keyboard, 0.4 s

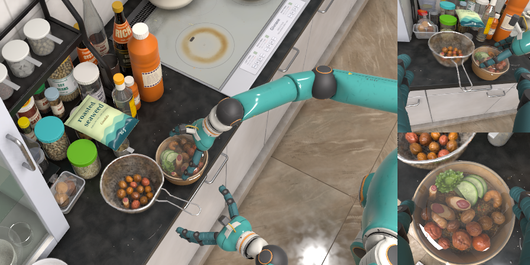R -91 1500 853, -58 81 -6, -21 -8 98, 124, tips 0 -72 146, 12 66 148, -12 72 146. L -24 1371 612, -65 36 67, 68 -13 72, 126, tips 0 75 145, 12 -74 147, -12 -74 147. Camera 1582, -2 85 52, 100 3 0

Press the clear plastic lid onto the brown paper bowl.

R> r2 z2 thumb 0 -6 -2 index 0 3 0 middle 0 8 -2
